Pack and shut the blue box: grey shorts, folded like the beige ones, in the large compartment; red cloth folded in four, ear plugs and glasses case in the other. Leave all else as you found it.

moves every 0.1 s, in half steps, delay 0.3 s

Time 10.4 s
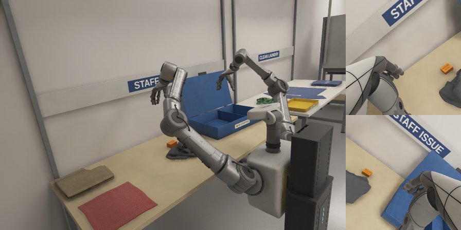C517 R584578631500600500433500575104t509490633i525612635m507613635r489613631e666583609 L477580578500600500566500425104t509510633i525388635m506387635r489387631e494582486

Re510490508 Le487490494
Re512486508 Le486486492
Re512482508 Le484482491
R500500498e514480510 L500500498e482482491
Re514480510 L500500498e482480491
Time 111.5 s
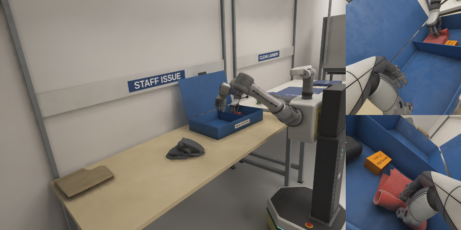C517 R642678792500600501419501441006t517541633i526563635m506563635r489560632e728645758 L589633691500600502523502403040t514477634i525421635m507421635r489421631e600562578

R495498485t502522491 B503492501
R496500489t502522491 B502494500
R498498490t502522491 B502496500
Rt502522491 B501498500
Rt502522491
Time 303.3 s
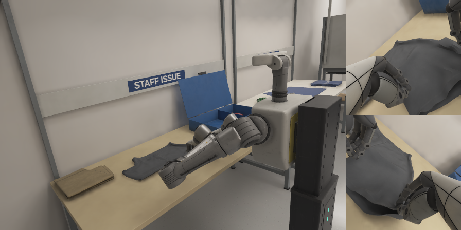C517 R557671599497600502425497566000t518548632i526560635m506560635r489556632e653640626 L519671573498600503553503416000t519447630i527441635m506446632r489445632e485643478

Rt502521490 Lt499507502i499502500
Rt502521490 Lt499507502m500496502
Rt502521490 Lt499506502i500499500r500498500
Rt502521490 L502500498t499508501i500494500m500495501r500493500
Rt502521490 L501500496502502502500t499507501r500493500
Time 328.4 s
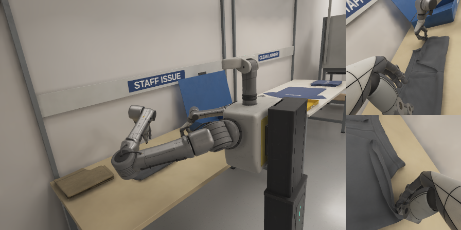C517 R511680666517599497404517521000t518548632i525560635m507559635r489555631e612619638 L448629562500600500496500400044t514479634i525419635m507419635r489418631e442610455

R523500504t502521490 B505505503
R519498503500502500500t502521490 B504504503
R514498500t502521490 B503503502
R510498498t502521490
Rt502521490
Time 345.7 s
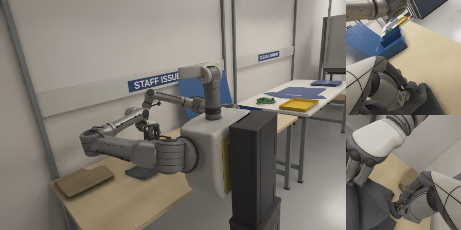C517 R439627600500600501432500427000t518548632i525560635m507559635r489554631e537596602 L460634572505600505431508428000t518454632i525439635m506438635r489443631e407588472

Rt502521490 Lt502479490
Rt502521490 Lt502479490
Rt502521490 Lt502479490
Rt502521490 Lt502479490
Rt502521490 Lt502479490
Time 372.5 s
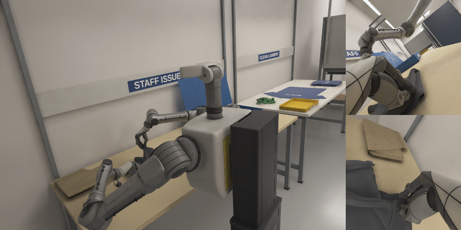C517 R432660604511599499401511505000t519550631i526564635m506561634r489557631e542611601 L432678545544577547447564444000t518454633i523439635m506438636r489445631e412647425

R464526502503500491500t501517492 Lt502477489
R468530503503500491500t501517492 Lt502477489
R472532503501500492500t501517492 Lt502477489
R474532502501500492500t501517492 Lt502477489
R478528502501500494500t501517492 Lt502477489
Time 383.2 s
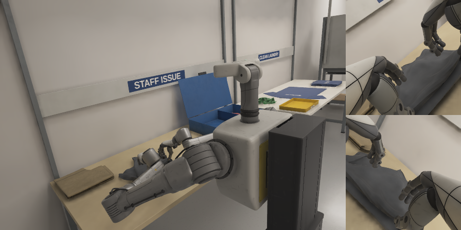C517 R470670577480597513419476554035t515526634i525577635m506578635r488579631e589633573 L442671553484593533541537417060t512487634i525411635m507411635r488411631e434640430

L500498500
hold
R500496500
R500496502 L502498498
hold
hold
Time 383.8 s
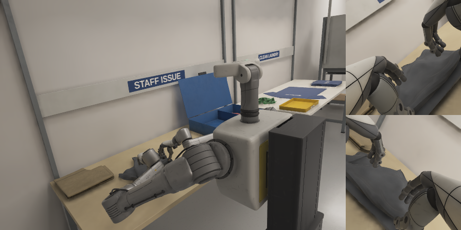C517 R470671577480597514419476554037t514524634i525577635m506578635r488579631e589634573 L441671553484593534541537417060t512487634i525411635m507411635r488411631e434640430

hold
R500506498 L500506500
R500516500 L500514500
R498524502 L498522502
R498526502 L496526503
R500526500 L498524502
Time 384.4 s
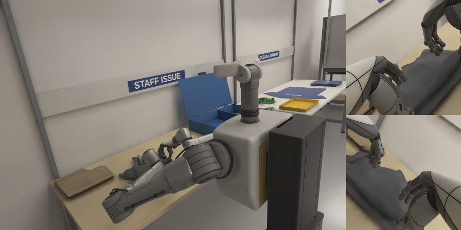C517 R470671578480597514419476554037t514524634i525577635m506578635r488579631e588634573 L441672553484593534541537417060t512487634i525411635m507411635r488411631e434641430

R500520498 L500518500
R502514498 L502514498
R502510500 L502512498
R502506500
R502502498 L502502500
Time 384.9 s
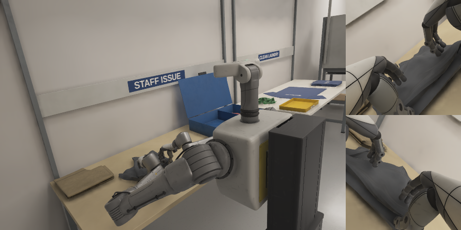C517 R469678578480597514419476554037t514524634i525577635m506578635r488579631e588638571 L441678554484593534541537417060t512487634i525411635m507411635r488411631e436644430

hold
L500502498
R500500500 Lt500501499
hold
hold
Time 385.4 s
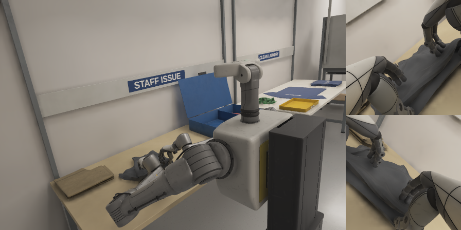C517 R469679578480597514419476554037t514524634i525577635m506578635r488579631e588639570 L441680554484593534541537417059t513486634i525411635m507411635r488411631e437645430

R502498498500500502500t500499501i500499500m500499500r500499500
Rt500503500i500496500m500496500r500496500
R502498500503500504500t500505499m500498499r500494500 Lt500502501
R500498500t501517496i499491498m500495499r500494500
Rt502525493i499486496m500493498r500495500
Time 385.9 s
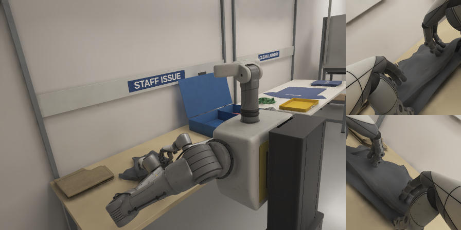C517 R469680578480597514419475554037t514524634i525577635m506577635r488578631e589639570 L441680554484593533541537417059t513486633i525411635m507411635r488411631e437645430

R500498500503500504500t502524492i499486496m500492498
Rt501516494i499490497m500493498r500496500
Rt500510497i499492498m500495499r500496500
R500498498500500502500t500510497i499491498m500495499r500496500
R500498498503500504500t500511496i499490497m500495499r500496500
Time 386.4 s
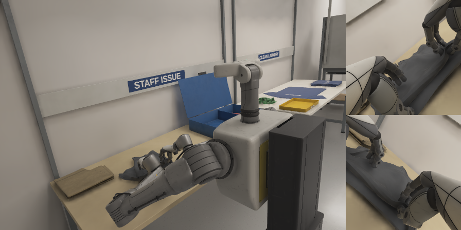C517 R469680579477596516420472553003t518547629i524564633m506569633r489570631e589640569 L441680554484593533541537417059t513486634i525411635m507411635r488411631e437645430

R502498498503500504500t500512495i499488496m500494499r500496500 Lt500503500
R502498498503500504500t500513495m500493499
R500498500t500513495i499488496r500497500
R500500500500500502500t500514495i499487496
R500498498501500504500t501515494i498486496m499493498r500497500
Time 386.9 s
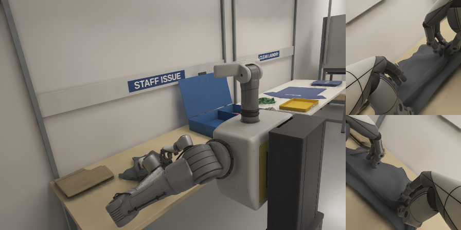C517 R469679579475595517421470553002t518547630i524564634m507566634r489564632e590641569 L441680554484593533541537417059t512487634i525411635m507411635r488411631e437645430

R502498498503500504500t501516493i498486495m499492497
Rt501516493i498485495r500497499
R500500500502500502500t501517493i498485494m500492497
Rt501517493
Rt501518492i498484494r500498500
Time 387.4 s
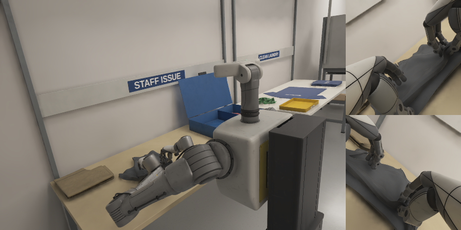C517 R469679579473594518422467553001t518547631i524563635m506564635r489561632e591643568 L441680554484593533541537417060t512487634i525411635m507411635r488411631e437645430

Rt501518492m500492496
Rt501518492
Rt501519492r500498500
Rt501519492m499491497
Rt501519492
R504494499t501519491
R506490501t502520491i497483494r500498499
R509488505t502520491e505488507
R511488506t502520491m500491496e508486509
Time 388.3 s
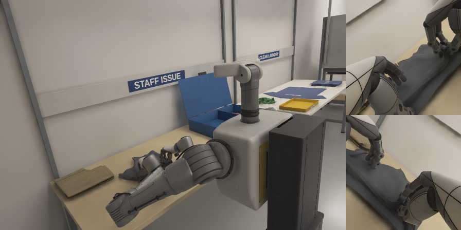C517 R469680579472594519422466552000t518547632i526563635m507563636r488558632e591643568 L441680554484593533541537417060t512487634i525411635m507411635r488411631e437645430

R515490506t502521491m500490496r500498500
R515494506t502521491
R515498506t502521491i496483493
R515500506t502522490m499490495r500498499
R517500505t502522490
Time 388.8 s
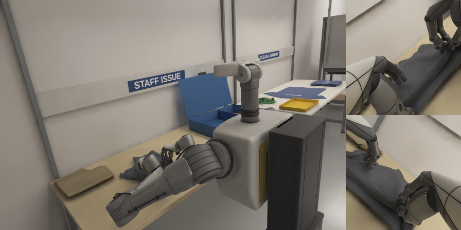C517 R471677580472594519422466552000t518546632i527561636m507562636r488557632e593641569 L441680554484593534541537417060t512487634i525411635m507411635r488411631e437645430

R519500505t502522490i495483493
R519500505t502522490
R517500505t502522490
R515500504t502522490
R513500502t502522490
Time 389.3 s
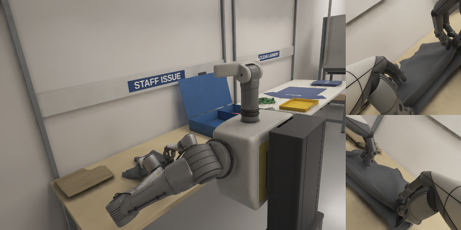C517 R475677582472594519422466552000t518546632i527561636m507562636r488556631e598641570 L441680554484593533541537417060t512487634i525411635m507411635r488411631e437645430

R506500501t502522490
Rt502522490
Rt502522490
Rt502522490
Rt502521491
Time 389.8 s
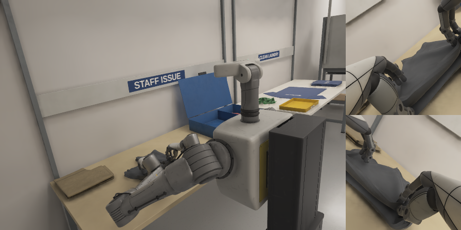C517 R478678583472594519422466552000t518547632i525562636m507562636r488556631e601641570 L441680554484593533541537417060t512487634i525411635m507411635r488411631e437645430

Rt501514494i497487495m499492497r500501500
Rt499501500i499495498m500497499r500505500 L500500500500500500500
R502496498498500498500t499492501i500501499m500501499r500507500 L500498500498500500500
R502496498497500496500t499492502i500500499m500500499
R500496498t498490501i500504500m500504499r500506500 L500496498498500498500t500502501
R500496498497500496500t499495501i500503500m500502500r500503500 L502496498498500498500
R498496498t499495500i500505500m500505500r500505500 L502496498498500498500
R497496496500500498500t500499500i500502500m500502500r500502500 L502496498498500498500
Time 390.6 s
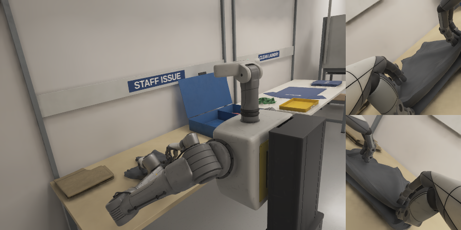C517 R478678583473595518421468553007t517539634i525562635m506562635r488563631e600640570 L441680554484593532541536416061t512488634i525411635m507411635r488411631e437644430

R499496496499500496500t500497499i500504500m500505500r500504500 L502496498498500498500
R499496496497500496500t500499500i500502500m500502500r500502500 L502496498498500498500t500498499
R499498496t499496500i500505500m500504500r500505500 L502496498
R497498496498500498500t500498500i500502500m500502500r500502500 L502496500498500500500
R497498496497500496500t499495500i500505500m500505500r500505500 L502496500496500499500
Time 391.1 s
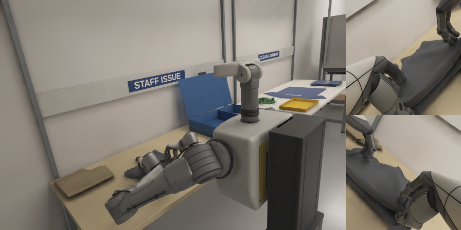C517 R478677583476596516420471553019t516533634i525568635m507568635r488568631e599638571 L441679554486594530542533415062t512489635i525411635m507411635r488411631e436643431

R497496496t500498500i500501500m500502500r500501500 L502496498i500499500m500499500r500499500e493486509
R497496494500500498500t499496500i500504500m500504500r500504500 L503498495498500498500
R497498492500500498500t500498500i500502500m500501500r500502500 L503498495496500499500t500501500i500499500m500499500r500499500
R497498492500500498500t499495500i500505500m500505500r500505500 L503496495i500499500
R495498493498500498500t500498500i500501500m500502500r500502500e486490502 L505496493498500498500i500499500m500499500r500499500
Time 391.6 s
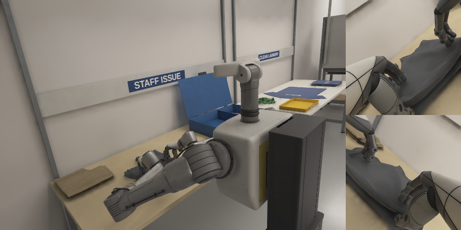C517 R477677582478596515420474554028t515529634i525573635m507573635r488573631e597637572 L441679554487595528542531415060t512488634i525411635m507411635r488411631e435641432

R495498493498500498500t499496500i500504500m500504500r500504500 L507498493496500499500t500501500
R495500493500500498500t500499500i500502500m500501500r500501500 L505498493496500499500t500501500i500499500m500499500r500499500
R494500491500500498500t499495500i500505500m500504500r500504500 L505498493496500499500
R494500491500500498500t500498500i500501500m500501500r500501500 L505498493t500501500i500499500m500499500r500499500
R495500493498500498500t499496500i500504500m500504500r501504500 L505498493498500498500t500501500i500499500
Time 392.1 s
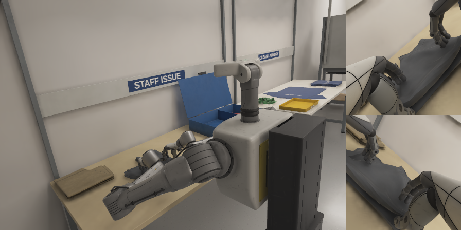C517 R476677581480597513419476554038t514524634i525578635m507578635r488579631e595636572 L442679552488596524543527414063t512488634i525410635m507410635r488409631e434639432

R497502492498500498500t500499500i500501500m500502500r501502500 L505502493495500497500t500501500i500499500m500499500r500499500
R497510494500500498500t499496500i500504500m500505500r500505500 L503506495495500497500t500501500
R499518494500500498500t499493500i500507500m500507500r500507500 L502512498496500499500
R499518496t498490500i500510500m500509500r500509500 L502514500496500499500
R502512498m500507500r500507500 L502510500
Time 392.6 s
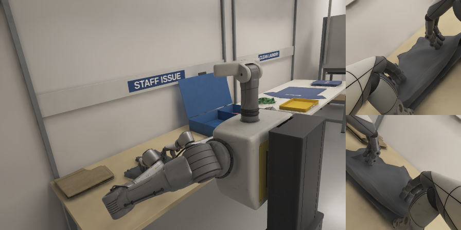C517 R474678579482598512419478554046t514520634i525582635m507582635r489583631e593636572 L443679551490597521543523413065t512490634i525408635m507409635r488408631e434638432

R502506500 L502506498
R502504500 L502504498
Rt499496500 Lt500501500
hold
Rt499495499 Lt500502500
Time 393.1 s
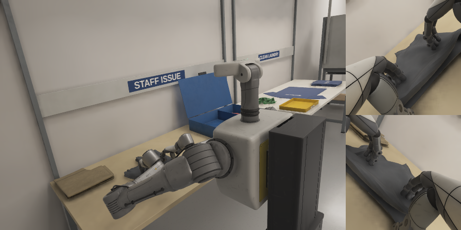C517 R474682578482598512419479554063t512512634i525592635m507592635r489592631e592638571 L444682551491598519543521412065t512489634i525408635m507408635r488408631e434639433

hold
R502504498t499496500i500499500m500499500r500499500 L502504498502500502500t500501500i500501500m500501500r500501500
R506502497505500505500 L503504495507500503500
R507502495508500509500t500501501i500497500m500498500r500498500 L503502493511500504500t500498500i500502500m500502500r500502500
R506502497506500509500i500499500m500499500r500495500 L503504495511500504500t500496500i500502500m500501500r500505500
R504504499503500508500t500510500i499494500m500497500r500494500 L502504498509500505500t501489500i499507500m500503500r500506500
R500506502503500508500t501520497i499489499m500494499r500495500 L500506500507500503500t501478498i499512499m499506499r500505500
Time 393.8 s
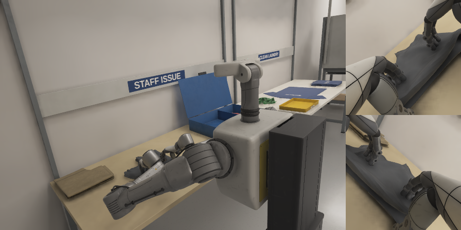C517 R474682578482598512419479554064t512512634i525592635m507592635r489592631e592638571 L444682551490598519543521412065t512489634i525409635m507409635r488408631e434639432

R498506502505500507500t501521497i499488499m500494499r500497500 L496506503507500503500t501478497i499512499m499507499r500504500
R498504502t502525494i499484498m500489499r500495500 L496502503507500503500t502475494i499515497m500511498r500506500
R500498500503500506500t501522493i499485497m500488498r500492500 L500498500507500503500t501482495i500513498m500511499r500508500
R502496500505500507500t500517495i500487498m500489499r500491500 L502498498509500505500t500489497m500509499r500509500
R502498500505500507500t499506499m500492500r500491500 L500500498509500505500t498498500i500505500m500506500r500508500
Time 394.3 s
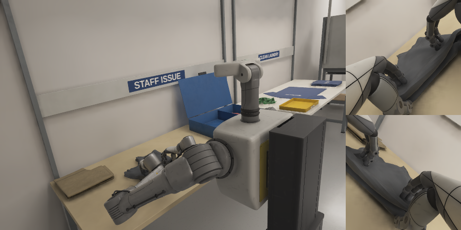C517 R474682579475596517421470553037t515530632i524580634m507585634r489585631e595642569 L443682551487596526542529414036t515470632i524421635m506415635r488415631e436643430

R500500500505500507500t498498502i500496500m500496501r500493500 L500500500509500505500t498503502i500502500r500507500
R500500500505500507500t498497502i500496500r500494500 L500502500507500503500t498504502m500503500r500505500
R500500500505500507500t498496502i500498500m500498500r500495500 L500502498507500503500t498504502i500501501m500502501r500504500
R502502500505500507500t498499501i500497500r500496500 L498500500509500505500t499500500i500503500m500502500r500503500
R500502502505500507500t499502500i500496499m500497500r500497500 L498500500509500505500t500490497i500507498m500505499r500503500
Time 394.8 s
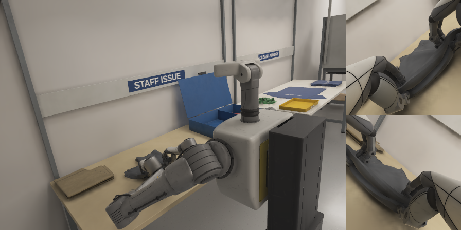C517 R474682579470593520422464552009t518545629i524569634m507572634r489573632e597645567 L443682551484593533541536416011t518456630i524432633m506428634r488428631e438646428

R500502502506500509500t500507498i500494499m500496500r500497500 L498502500511500504500t501485495i499510497m500506498
R500502502506500511500t501517493i499489496m499493498e506516489 L496502501511500504500t501483494i499511497m500506499r500502500e509516492
R500502502506500511500t501519492i499488496m499493498r500497500 L498502500511500506500t501485494i499512497m500506499r500502500
R500502502506500509500t501519492i498487495 L500502498509500505500t501485493i499513496m500507498r500503500
R502502500505500505500t501518493m500493498 L502502498507500503500t501484493i498514495m500508498r500503500
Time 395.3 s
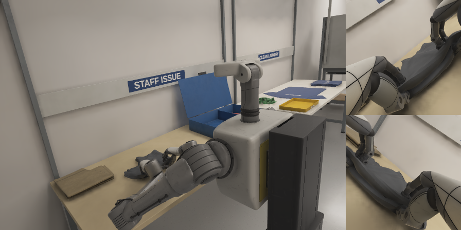C517 R473682580464590524425456550009t517543631i524566634m507569634r489567632e599649564 L442682552481590539540544419005t518454630i524435633m506432633r488433631e440650425

Rt501518492i498486495r500497499 Lt501483493i498514495r500503500
Rt501519492m500492497 L500502500t501483493m499508497
Rt501519492i499485495r500497499 Lt501484493r500503500
Rt501519492 Lt501484493i498515495m500508497
Rt501519491i498484495m500492497r500497499 Lt501482492i498516495m500509497
